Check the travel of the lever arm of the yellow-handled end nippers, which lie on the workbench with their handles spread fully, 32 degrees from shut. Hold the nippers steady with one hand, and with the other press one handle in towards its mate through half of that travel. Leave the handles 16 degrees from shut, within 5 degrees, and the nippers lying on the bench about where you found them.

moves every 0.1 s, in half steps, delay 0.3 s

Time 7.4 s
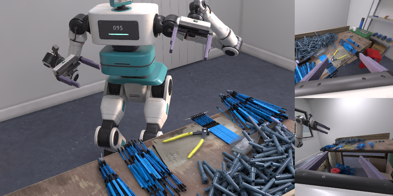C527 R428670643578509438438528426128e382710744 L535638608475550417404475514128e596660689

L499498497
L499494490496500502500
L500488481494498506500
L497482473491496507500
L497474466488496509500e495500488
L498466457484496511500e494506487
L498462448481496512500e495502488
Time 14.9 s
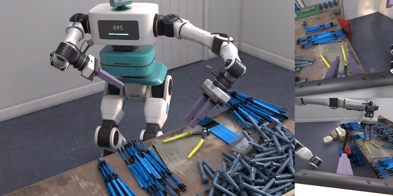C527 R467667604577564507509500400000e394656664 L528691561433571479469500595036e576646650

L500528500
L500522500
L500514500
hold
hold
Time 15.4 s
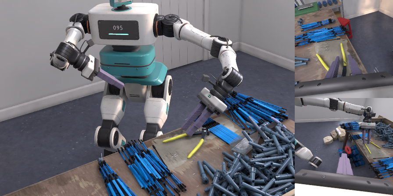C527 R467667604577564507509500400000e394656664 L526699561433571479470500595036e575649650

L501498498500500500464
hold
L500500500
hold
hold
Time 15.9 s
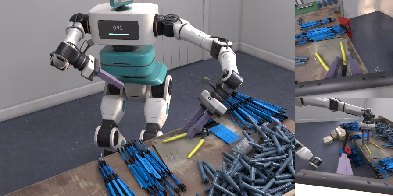C527 R467667604577564507509500400000e394656664 L527700560433571479470500595036e575649650

hold
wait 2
L499486502
L498472508
L492456518
L484448535497502501500
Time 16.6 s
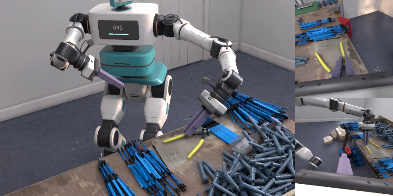C527 R467667604577564507509500400000e394656664 L527699561433571479470499595010e575649650

L475448555497506501500
L464452572500510500500
L460462583500516500500
L458470587499522502500
L457478588501524503500
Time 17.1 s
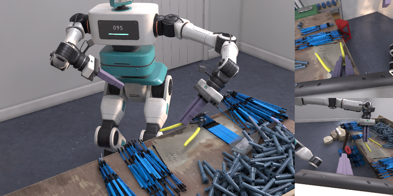C527 R467667604577564507509500400000e394656664 L522688570433571480472501596010e584644659

L456482590502522501500
L458484591500522500500
L458486591500524500500
L456490590502524501500
R502502501 L458492591502522501500
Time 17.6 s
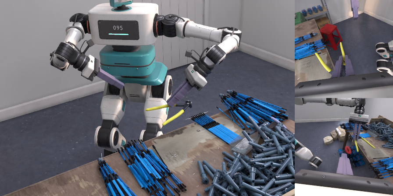C527 R467667604577564507509500400000e394656664 L509681597430572494492501600010e590642667

R508508502 L458492591499522502500e512488519
R517514503 L458492591499522502500e506488513
R525522505 L457494588500522500500
R531526507 L458496587500522500500
R531526507e519524504 L465498575500520500500
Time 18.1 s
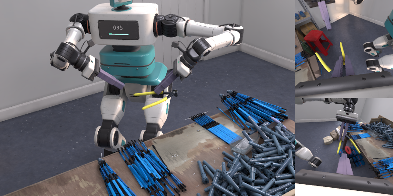C527 R469668605577564508509500400000e395657664 L497679622431571509513501599010e593640672

R530526508 L473498561502516501500
R531526507499502502500 L479496543501512503500
R529526506 L484498530499508502500
R525524505 L493498516
R520518505
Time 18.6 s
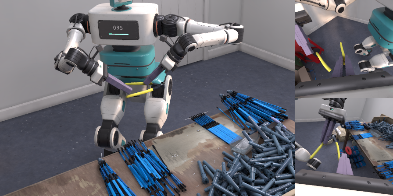C527 R477676607576564507509500400000e399663665 L488679641433571521529500596010e593640672

R511508504
hold
hold
R494500510
R488500521
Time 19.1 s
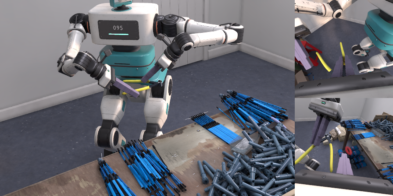C527 R482679608576564507509500400000e400665666 L487679643433571522531500595010e593640672

R487500525501502498500
R489500526
R490500524500502500500
R489500522502504501500
R489500522502506501500
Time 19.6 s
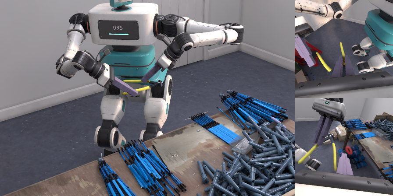C527 R479680612577564506507500400000e396670668 L488679643433571522531500595010e593640672

R488500521500510500500
R487502522500510500500
R487502522500510500500
R492500518501508498500
R495500513501506498500
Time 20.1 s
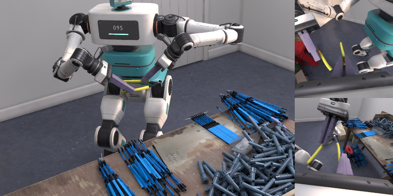C527 R476680618577564501501500400000e390676673 L488679643433571522531500595010e593640672

R496500507
hold
hold
hold
R502500485
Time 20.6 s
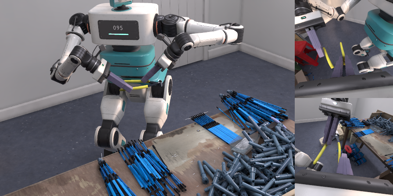C527 R474680622577564496495500400000e387679676 L487679643433571521531500595010e593640672

R502498469 L501500498
R499492467e517482482 L504500489500498500500
R496482472 L511498478500494500500
R492474479 L516498465499492502500
R489470484499500502518 L522498455499490502500
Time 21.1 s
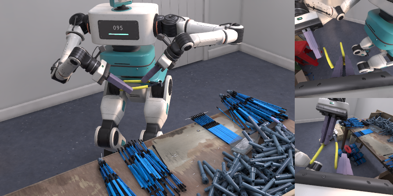C527 R474679616577564497496501400000e390676673 L488679641433571521530500595010e593640672

R487468490 L528500442500486500500
R486466492500500500540 L533500429500482500500
R485466494500500500540 L537500418498480499500
R485468494500500500540 L540502412498478499500
R485466494500500500540 L542504409499478502500
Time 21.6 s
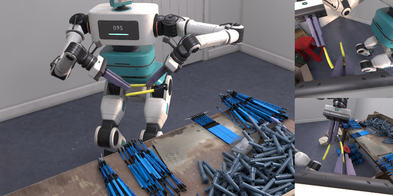C527 R471671613577564497496501400030e390669669 L494679628431571514519500598010e593640672

R487468495500500500540 L542506409499478502500e494498487
R490474494500500500540 L542506409498478499500
R491482495 L543506407498476499500
R497490498 L542510409498476499500
L544512410497478501500
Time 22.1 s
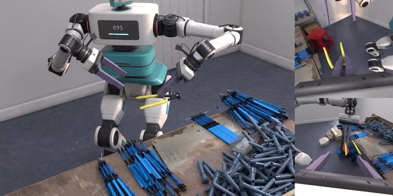C527 R467662611577564497496501400128e389663667 L507681601430571498497500600010e591641668

L542516409497478501500
L541520411498478499500
L539526414498480499500
L539532419498484499500
L533538433498490499500
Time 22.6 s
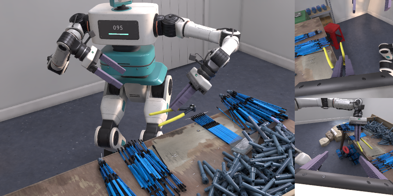C527 R467661610577564497496501400128e389662667 L518685578431571485478500598010e585644660

L523540449
L516538465498498499500
L508536479
L503526490
L501516498
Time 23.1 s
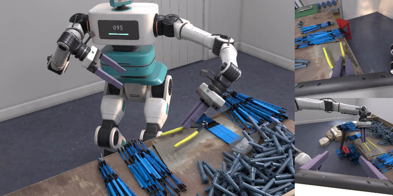C527 R467661610577564497496501400128e389662667 L526696562433571479470500595010e576648651

hold
L500500500
hold
hold
L499500502500500500520
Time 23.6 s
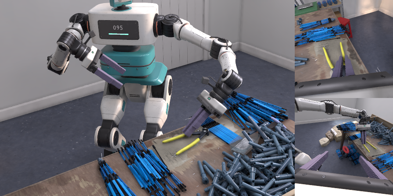C527 R467661611577564497496501400128e389662667 L526700560433571479470500595010e575649650

hold
L500500500
hold
L500498500
L502482501
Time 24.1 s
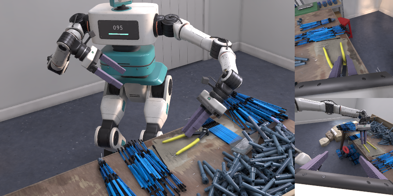C527 R467661611577564497496501400128e389662667 L526700560433571478470500595030e575649650

L502462501500500500516
L508442502
L516430505501500498540
L527426509500500500540
L532430512500500500540
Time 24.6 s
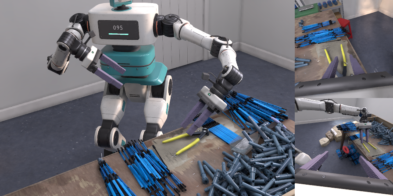C527 R467661611577564497496501400128e389662667 L527690561433571478470501595056e576647650

L535436512500500500540e510470506
L532444509500500500540e506472501
L519466507502500501540e502484501
L506490501502500501519
R500500500
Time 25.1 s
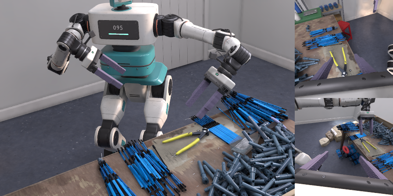C527 R467661611577564497496501400128e389662667 L535674563433571478470501595109e578639652

hold
hold
hold
hold
hold
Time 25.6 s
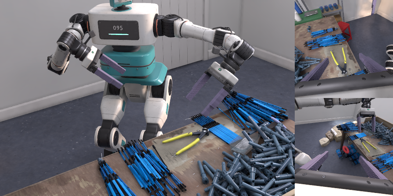C527 R467661611577564497496501400128e389662667 L536672563433571479470500595128e578638652

hold
hold
hold
hold
hold
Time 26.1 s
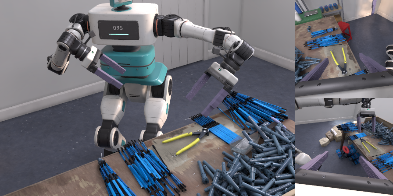C527 R467661611577564497496501400128e389662667 L536672563433571479470500595128e578638652

hold
hold
hold
hold
hold
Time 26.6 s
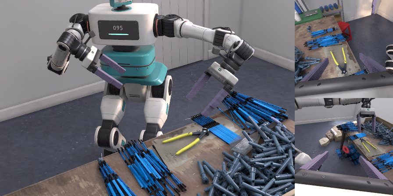C527 R467661611577564497496501400128e389662667 L536672563433571479470500595128e578638652

done
